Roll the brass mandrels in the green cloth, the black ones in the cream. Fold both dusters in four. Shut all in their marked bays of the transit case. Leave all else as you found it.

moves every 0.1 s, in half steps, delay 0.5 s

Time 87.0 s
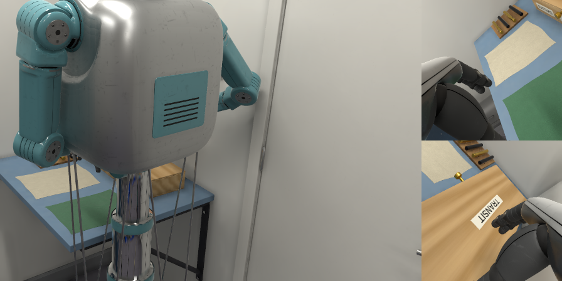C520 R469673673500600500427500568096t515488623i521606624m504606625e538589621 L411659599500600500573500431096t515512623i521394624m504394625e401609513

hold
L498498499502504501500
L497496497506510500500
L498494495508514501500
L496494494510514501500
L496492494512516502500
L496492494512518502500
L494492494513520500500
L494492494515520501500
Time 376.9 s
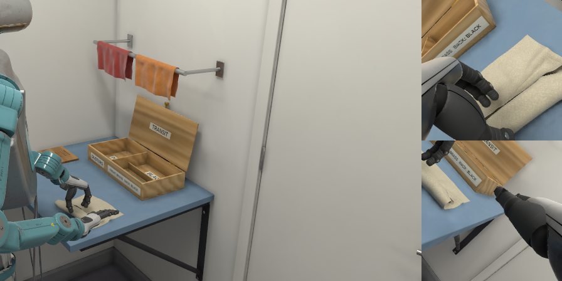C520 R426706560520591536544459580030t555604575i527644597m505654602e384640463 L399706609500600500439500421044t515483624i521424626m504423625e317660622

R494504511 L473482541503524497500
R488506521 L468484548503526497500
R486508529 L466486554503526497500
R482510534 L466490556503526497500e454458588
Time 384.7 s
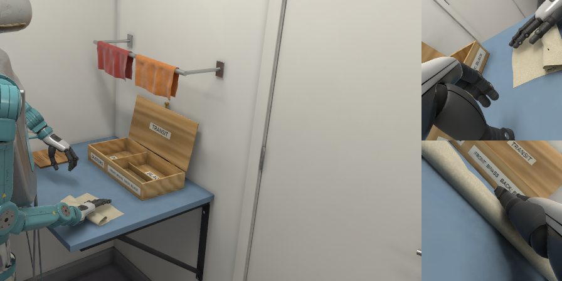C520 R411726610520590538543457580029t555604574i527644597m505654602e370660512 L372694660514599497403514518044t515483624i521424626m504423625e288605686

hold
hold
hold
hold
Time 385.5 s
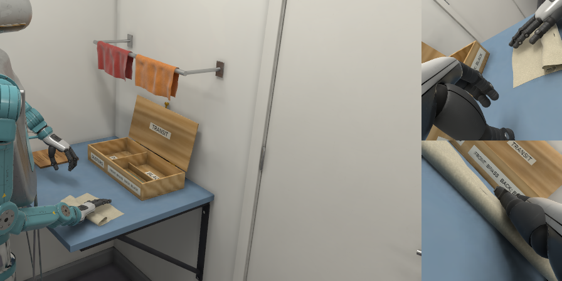C520 R411726610520590538543457580029t555604575i527644597m505654602e370660512 L372694660514599497403514518044t515483624i521424626m504423625e288605686

hold
hold
hold
hold
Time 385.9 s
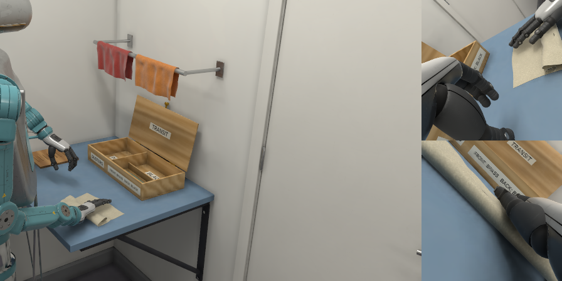C520 R411726610520590538543457579029t555604575i527644597m505654602e370660512 L372694660514599497403514518044t515483624i521424626m504423625e288605686

hold
hold
hold
hold
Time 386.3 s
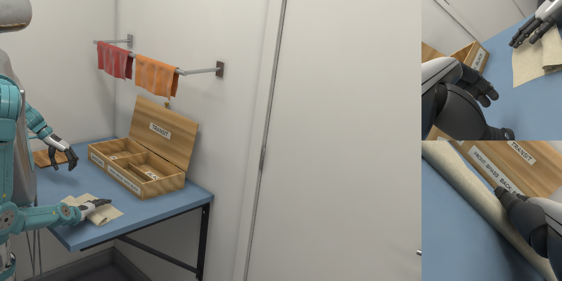C520 R411726610520590538543457579029t555604574i527644597m505654602e370660512 L372694660514599497403514518044t515483624i521424626m504423625e288605686

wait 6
Rt501498502
hold
hold
hold
Rt500499501
Rt502499501
hold
hold
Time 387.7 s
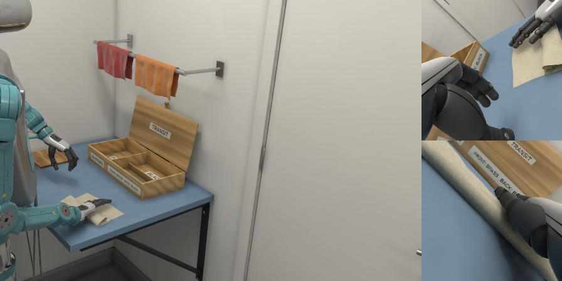C520 R411726610520590538543457579029t555604574i527644597m505654602e370660512 L372694660514599497403514518044t515483624i521424626m504423625e288605686

hold
Rt500499502
R500498500500500500500
R501490498498500499500
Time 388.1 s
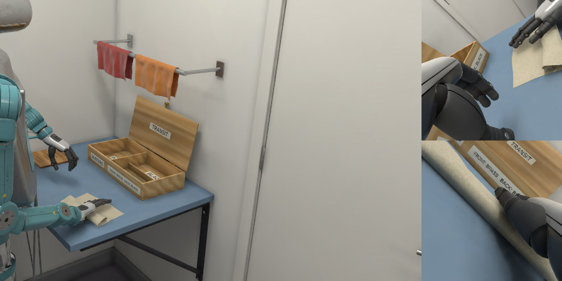C520 R411726610519590538543457579029t554604574i527644597m505654602e370660512 L372694660514599497403514518044t515483624i521424626m504423625e288605686

R499488496t501499501
R495486490498498499500t499500499
R489488483498496499500t499501499
R486494478498496499500
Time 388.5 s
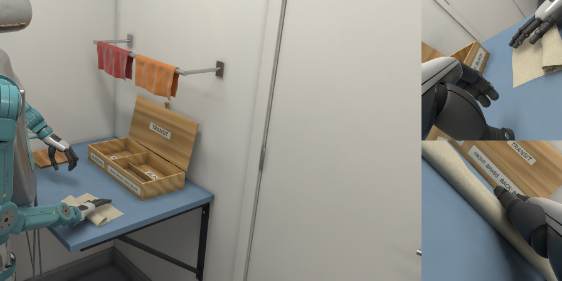C520 R411726610520590538543457579030t556604574i527644597m505654602e370660512 L372694660514599497403514518044t515483624i521424626m504423625e288605686

R486500478497498501500t500501499
R490508486
R496514492
R499510497
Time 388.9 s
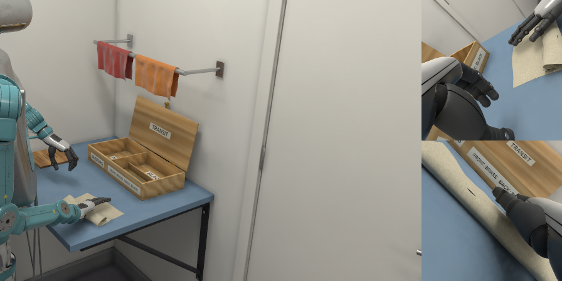C520 R410723609520591537543458580031t557603576i527644597m505654602e372660509 L372694660514599497403514518044t515483624i521424626m504423625e288605686

hold
Rt501500500
hold
R499502502
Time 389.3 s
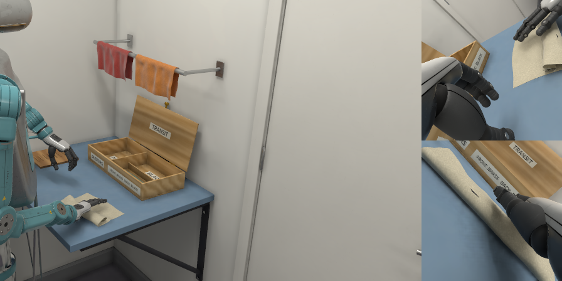C520 R408723605519591536541459582030t556604574i527644597m505654602e372659504 L372694660514599497403514518044t515483624i521424626m504423625e288605686

R500504500t497501500
R500506500t496501500
R500506500t497501500
R500506500t501499500
R501508498t502499501
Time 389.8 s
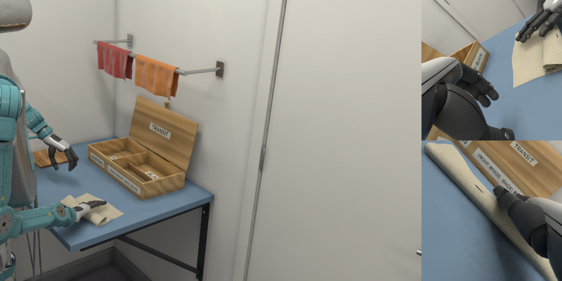C520 R408724605519591536541459582030t557604574i527644597m505654602e371659505 L372694660514599497403514518044t515483624i521424626m504423625e288605686

R501508498498498499500
hold
Rt502498502
Rt502498503
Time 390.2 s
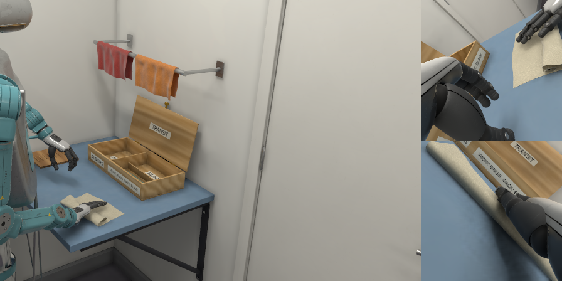C520 R407725605519591537541459581028t554605574i527644597m505654602e370659505 L372694660514599497403514518044t515483624i521424626m504423625e288605686

hold
hold
R500506500t502497503
R502506505t501497503
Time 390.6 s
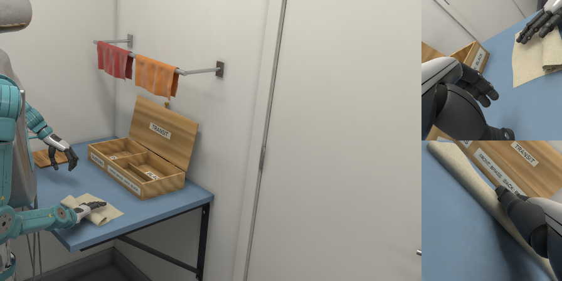C520 R408726605518591537541459582028t555605573i527644597m505654602e371659506 L372694660514599497403514518044t515483624i521424626m504423625e288605686

R507506509
R509506512t501498503
R511508512t504497503
R512508513
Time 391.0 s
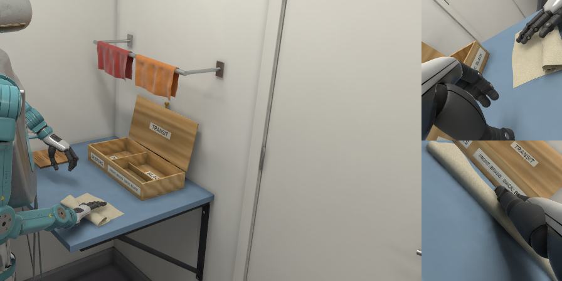C520 R408726605518591537541459581029t556605573i527644597m505654602e371659505 L372694660514599497403514518044t515483624i521424626m504423625e288605686

R512508513t500498503
R512508513t499499503
R514508514
R514508514
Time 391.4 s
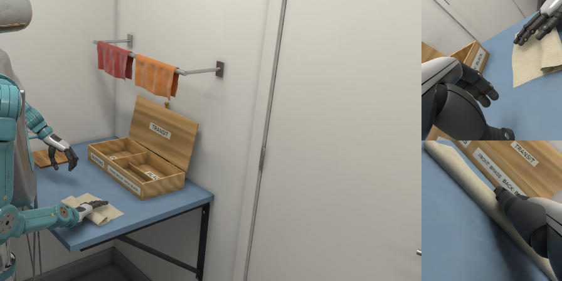C520 R409725607518591537541459581030t556603574i527644597m505654602e372660507 L372694660514599497403514518044t515483624i521424626m504423625e288605686

R514508514t497499503
R514508514t499499502
R514508514t498499502
R512508513t499500501
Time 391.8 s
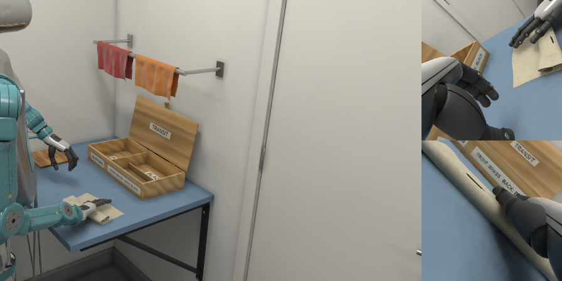C520 R411725610518591538540458581031t558603575i527644597m505654602e375660510 L372694660514599497403514518044t515483624i521424626m504423625e288605686

R513506511
R511506510t499501500
R510506508
Rt500500499
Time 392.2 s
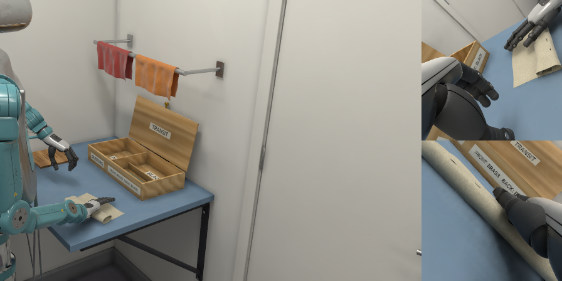C520 R414725614518591537541459582031t556603576i527644597m505654602e378660513 L372694660514599497403514518044t515483624i521424626m504423625e288605686

Rt501500499
R501506498t501500499
hold
hold
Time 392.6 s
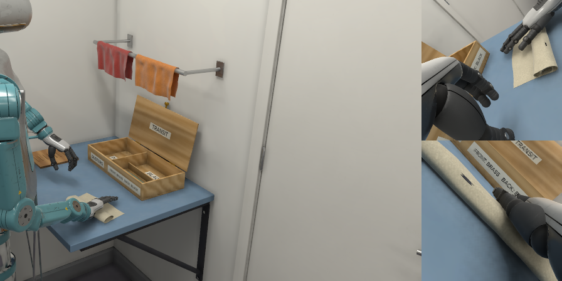C520 R416725617518591537541459582030t555603576i527644597m505654602e380660516 L372694660514599497403514518044t515483624i521424626m504423625e288605686

hold
hold
Rt501500499
hold
